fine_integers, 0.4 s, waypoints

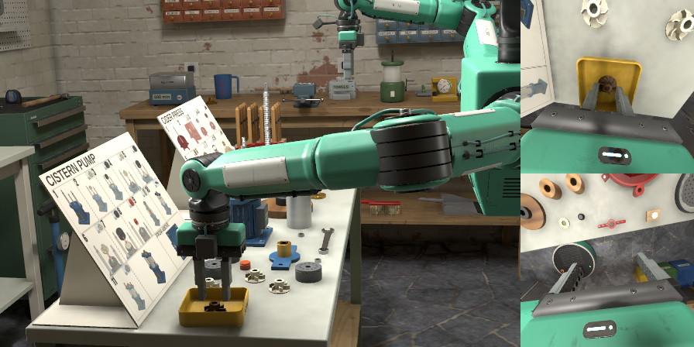R 431 -545 322, 0 0 -100, 0 -100 0, 110. L 604 440 41, 0 1 -100, -100 -1 0, 32. Base. Camera 294 1576 521, 19 -96 -23, -98 -18 -4
43148,-54493,32182,-31404,-5,37,11000,60436,43964,4091,-22221,22067,69,3181,0,0,0

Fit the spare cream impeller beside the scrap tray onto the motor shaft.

43110,-54495,32188,-31404,-4,36,11000,62731,37667,6112,-22220,22075,77,3181,0,0,1
